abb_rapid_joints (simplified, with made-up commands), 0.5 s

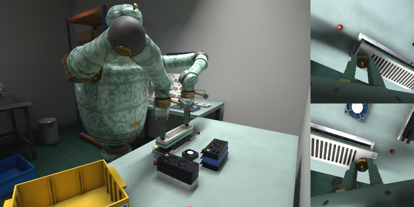R joints 117 18 -121 127 -110 70 -116, 339 -68 891, 0 0 -100, 36 -93 0, 23. L joints 110 36 -115 128 108 -82 121, 370 134 892, 1 -1 -100, 12 -99 1, 23. Torso joints 288. Base. Camera 671 -682 1179, -50 84 -22, 86 51 -1
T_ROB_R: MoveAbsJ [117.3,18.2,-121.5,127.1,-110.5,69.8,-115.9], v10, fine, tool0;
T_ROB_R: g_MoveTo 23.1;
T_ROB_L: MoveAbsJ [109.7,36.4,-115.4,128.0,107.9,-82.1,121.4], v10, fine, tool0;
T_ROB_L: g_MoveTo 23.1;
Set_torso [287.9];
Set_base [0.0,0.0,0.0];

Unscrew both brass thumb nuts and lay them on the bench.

T_ROB_R: MoveAbsJ [119.4,16.9,-123.5,127.1,-108.5,66.7,-139.0], v20, fine, tool0;
T_ROB_R: g_MoveTo 12.1;
T_ROB_L: MoveAbsJ [111.8,35.8,-117.6,127.7,108.0,-79.3,144.1], v20, fine, tool0;
T_ROB_L: g_MoveTo 12.1;
Set_base [0.2,-0.2,0.0];
